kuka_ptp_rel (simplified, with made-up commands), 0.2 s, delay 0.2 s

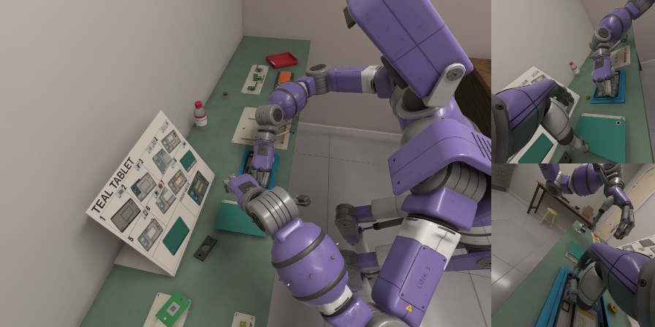R joints 101 37 -78 104 96 -47 -35, 471 40 11, 0 23 -97, 0 97 23, 0, tips 18 35 106, 19 55 108, 7 45 63, -11 42 56. L joints 60 56 -7 123 83 -72 -12, 494 199 122, 16 -19 -97, -62 74 -25, 83, tips 15 3 124, 21 -96 125, 4 -96 125, -12 -96 122. Torso joints 253. Base. Camera 385 618 714, 17 -67 -72, -97 -22 -2

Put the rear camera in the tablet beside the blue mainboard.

R: PTP_REL {A1 0.01, A2 -0.14, A3 -0.11, A4 0.03, A5 -0.26, A6 -0.13, A7 0.34}
L: GRIP(83.5)
